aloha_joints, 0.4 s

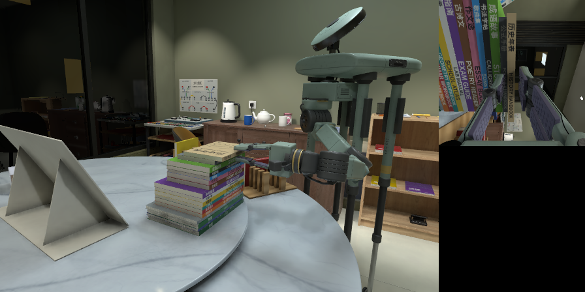R joints -73 69 56 59 39 84 -15, 794 288 193, 53 -85 0, 0 0 100, 23. Torso joints 599. Base. Camera 1203 956 379, -44 -88 -21, -90 45 1
[-1.266, 1.206, 0.975, 1.023, 0.672, 1.459, -0.268, 0.19, 0.599, 0.000, 0.000, 0.000]

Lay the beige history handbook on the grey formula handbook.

[-1.277, 1.266, 0.989, 1.026, 0.698, 1.472, -0.311, 0.19, 0.599, 0.000, 0.000, 0.000]
